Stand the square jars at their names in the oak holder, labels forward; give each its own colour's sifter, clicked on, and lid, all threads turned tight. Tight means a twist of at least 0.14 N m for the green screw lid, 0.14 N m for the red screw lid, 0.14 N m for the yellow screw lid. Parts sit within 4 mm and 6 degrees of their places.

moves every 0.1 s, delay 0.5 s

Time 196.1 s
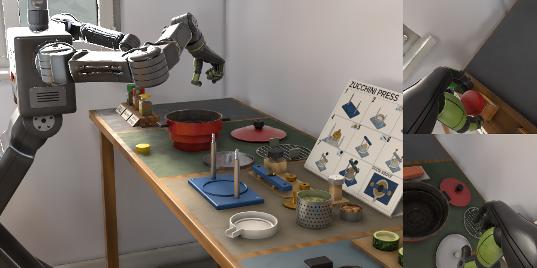C515 R504595733499600500573501568030t516516607i516578607m506543575r490540566l479539559e466565645 L436626871501600500507500400056t515489624i524417625m506417625r490459566l478461560e366561868

L499498500500481500500
hold
hold
Lt500499500i500501500m500501500
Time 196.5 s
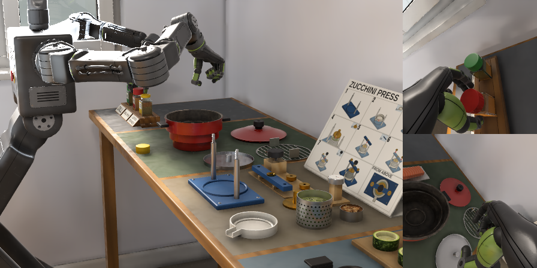C515 R504595733500600500573500568030t516516607i516578607m506543575r490540566l479539559e466564645 L436626871500600500577500436056t515489624i524417625m506417625r490459566l478461560e383560865

L499499500500501500500t500488500i500512500m500512500
L498499500500502500500
Lt500497500i500504500m500504500
L498499500500503500500t500494499i499501500m500501499r500500499l501500499
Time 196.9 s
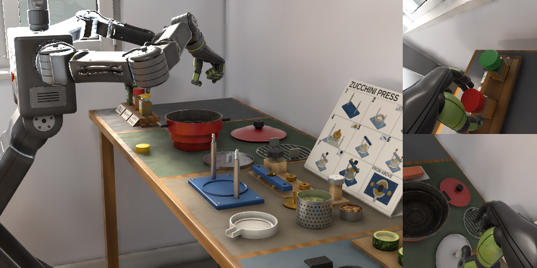C515 R504595733500600500573500568030t516516607i516578607m506543575r490540566l479539559e466565645 L436626871500600500595500468056t515489624i524417625m506417625r490459566l478461560e388558863

L499499500500508500500t501484497i499505499m500505498r500500497l501499497
L499499499500517500500t502475493i499511497m500511496
L499499500501533500500t501477494r500500497e488492503
L499499500501547499500t501476494i499515497m500514496r500500497l501500498
